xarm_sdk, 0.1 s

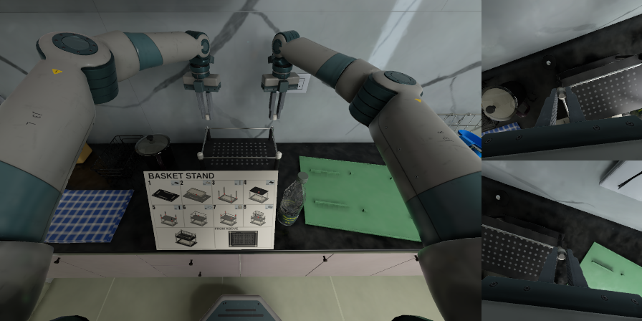R 793 -146 1125, 0 0 -100, 17 -99 0, 20. L 792 140 1125, 0 0 -100, -18 -98 0, 20. Base. Head 0 46. Camera 139 -1 1529, 69 0 -72, 0 -100 0
right.set_servo_cartesian([792.5, -146.2, 1125.0, -179.9, -0.1, 9.9])
right.set_gripper_position(131)
left.set_servo_cartesian([791.8, 139.9, 1125.4, 179.9, 0.0, -10.2])
left.set_gripper_position(132)
base.move(0.0, 0.0, 0.0)
head.move(-0.1, 45.9)

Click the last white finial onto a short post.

right.set_servo_cartesian([789.5, -143.0, 1117.9, -180.1, -0.1, 9.9])
right.set_gripper_position(3)
left.set_servo_cartesian([787.8, 144.0, 1118.3, 179.7, -0.1, -10.1])
left.set_gripper_position(0)
head.move(-0.2, 45.9)
